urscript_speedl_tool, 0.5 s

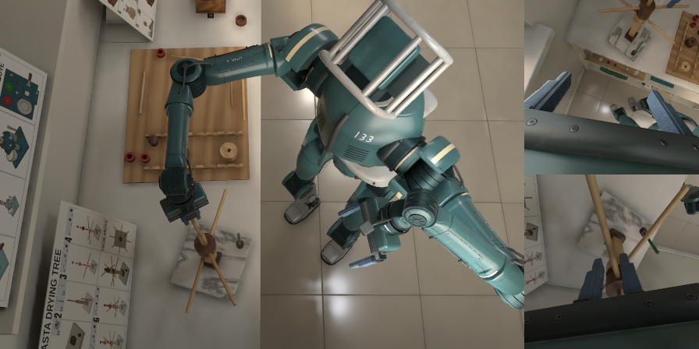R -179 1345 385, 7 99 -14, 88 0 47, 24. L 209 1140 278, -52 85 -9, -15 1 99, 110. Base. Camera 1614, 1 94 35, 100 -1 0

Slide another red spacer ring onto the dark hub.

speedl(in_tool([0.153, -0.116, -0.046, -0.01, 0.49, -0.17]), a=5) # right
rq_move(149) # right
speedl(in_tool([0.000, 0.000, 0.000, 0.00, 0.00, 0.00]), a=5) # left
rq_move(0) # left
set_base([0.000, 0.000, 0.000])
